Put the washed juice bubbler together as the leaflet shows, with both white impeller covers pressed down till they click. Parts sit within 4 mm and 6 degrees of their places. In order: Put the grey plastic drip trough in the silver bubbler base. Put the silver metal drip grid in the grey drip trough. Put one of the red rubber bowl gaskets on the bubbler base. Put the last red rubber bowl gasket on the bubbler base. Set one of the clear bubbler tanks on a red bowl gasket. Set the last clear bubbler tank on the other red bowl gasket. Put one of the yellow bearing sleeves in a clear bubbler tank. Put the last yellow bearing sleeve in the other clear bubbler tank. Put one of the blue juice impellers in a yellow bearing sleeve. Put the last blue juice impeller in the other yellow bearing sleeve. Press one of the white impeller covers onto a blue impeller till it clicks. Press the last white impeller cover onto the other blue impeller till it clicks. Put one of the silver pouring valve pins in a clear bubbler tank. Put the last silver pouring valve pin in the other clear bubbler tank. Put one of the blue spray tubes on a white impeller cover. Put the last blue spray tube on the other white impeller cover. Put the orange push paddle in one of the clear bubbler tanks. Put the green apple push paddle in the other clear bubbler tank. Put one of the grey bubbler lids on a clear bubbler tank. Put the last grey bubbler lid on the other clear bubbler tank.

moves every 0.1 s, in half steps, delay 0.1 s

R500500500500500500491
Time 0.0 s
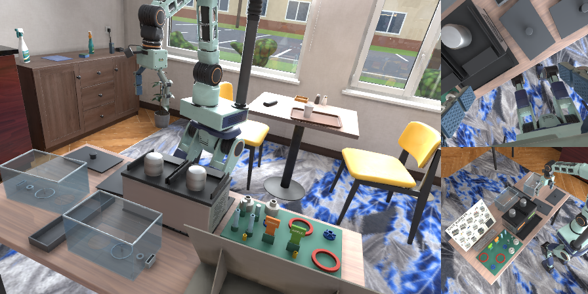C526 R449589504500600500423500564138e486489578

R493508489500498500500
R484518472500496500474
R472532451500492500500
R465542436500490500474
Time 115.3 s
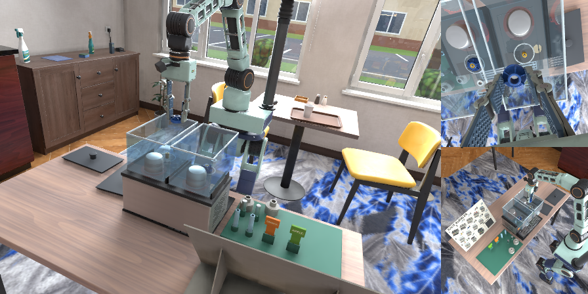C526 R472593480501600500406501535039e509496555

R472582508
R491588501
R500584500
R502568501
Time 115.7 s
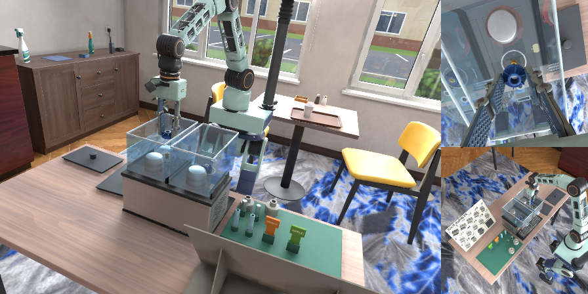C526 R468612481500600501407500537039e504500550

R502550501e482512490
R500528500
R500512500
R500502500
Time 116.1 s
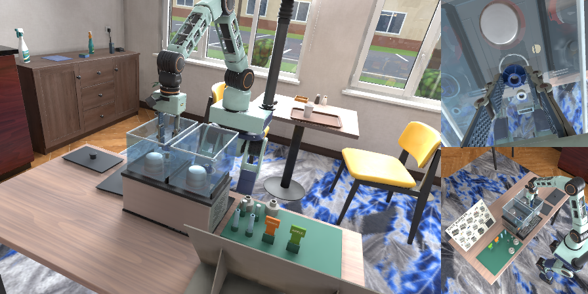C526 R468619481500600500407499537039e501502548

hold
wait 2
R500508500498498499500
R500516500498496499500
R500516500498496499500
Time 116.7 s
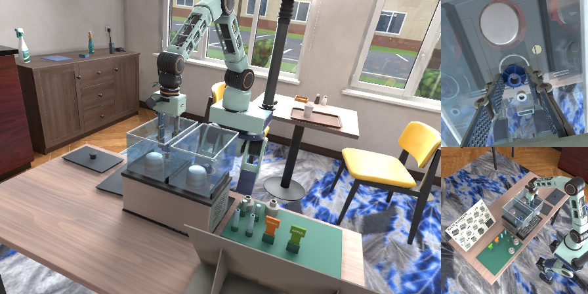C526 R468621481500600500407500536039e501503548

R501512498500496500500
R500510500500496500500
R500510500500496500500
R499510502500494500500
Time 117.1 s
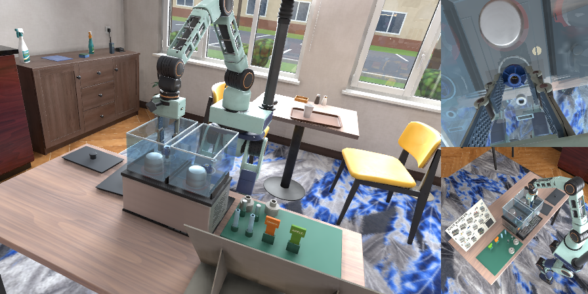C526 R468623481500600499406500533039e500504547

R500508500
R500504500500498500500
hold
hold
R503510499
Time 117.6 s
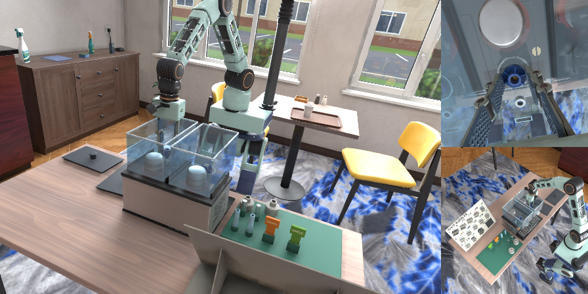C526 R468624481500600499405500531039e499504547

R503518499
R500518500
R497514501500500500513
hold
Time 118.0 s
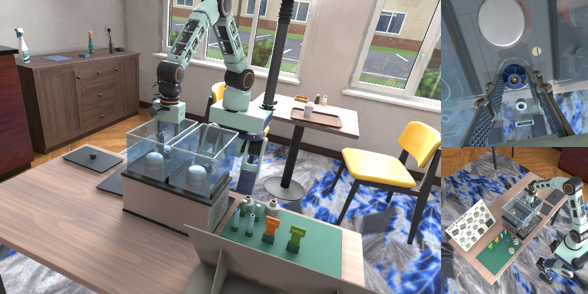C526 R468628481500600499405500531039e498505545

R500502500
hold
R500496500
R500476500
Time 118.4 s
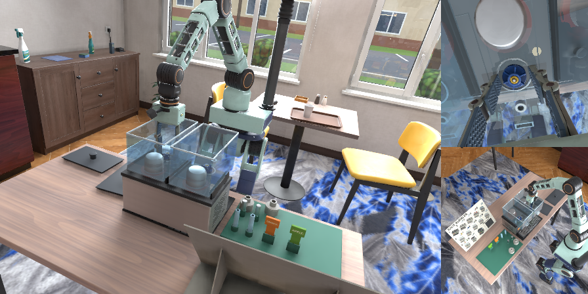C526 R468628481500600499405500531052e498505545

R500450500
R500422500
R501406498
R503396499
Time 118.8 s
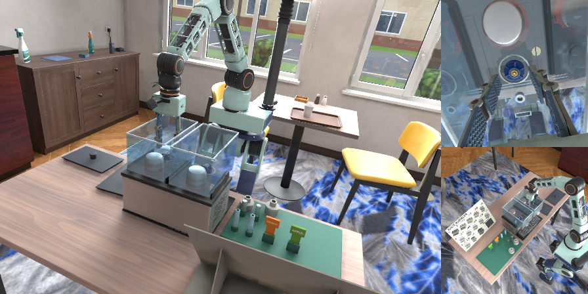C526 R468615481500600499405500531052e503500551

R504392499
R522400497
R546416494501500498497
R577444490500502500497
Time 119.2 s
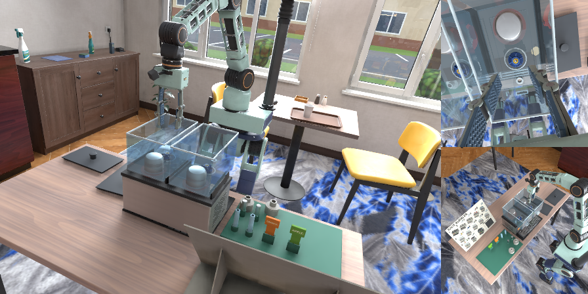C526 R472593481500600499405500531052e510495557

R598476490502502501500
R605492489503502499500
R608498487
R608498487500502500500
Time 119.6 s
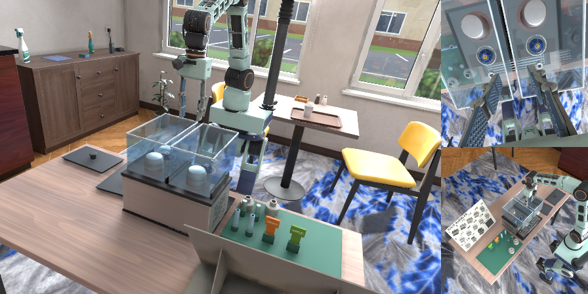C526 R493587478500600499405500532049e518493560

R609500488500502500497
R608498487501502498500
R605500489501502498500
R608502487
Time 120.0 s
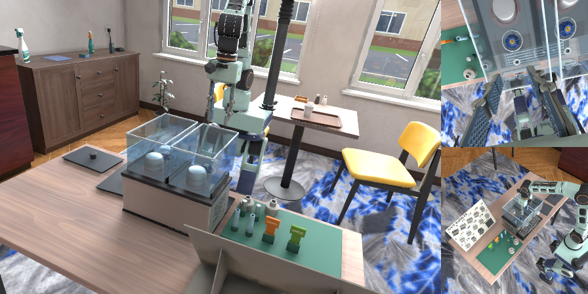C526 R516587476499600500406500534046e524492560

R608510487501502498497
R599530489
R590550488
R575570491500502500500
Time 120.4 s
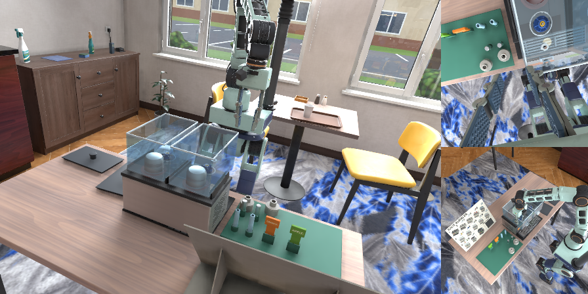C526 R539592473499600500406499535043e528493554

R563588494
R552594496
R550596496
R548596495e506532445
